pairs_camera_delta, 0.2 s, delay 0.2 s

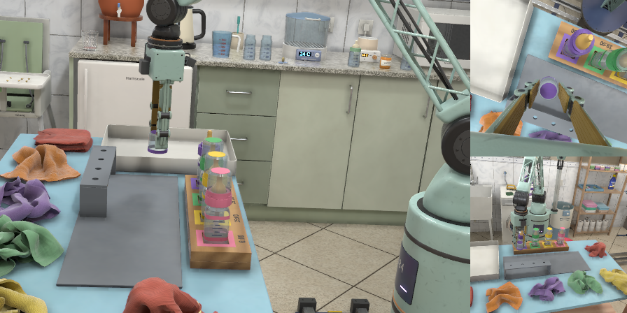R -203 -55 1798, -10 94 32, 32 33 -89, 53. Base. Camera 683, 8 -95 -31

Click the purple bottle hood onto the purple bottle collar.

position x=+75 y=-56 z=-29 rotation rx=-0.3 ry=-0.4 rz=-1.8 grip=-3 | base forward=+0 left=+0 turn_left=+0.0
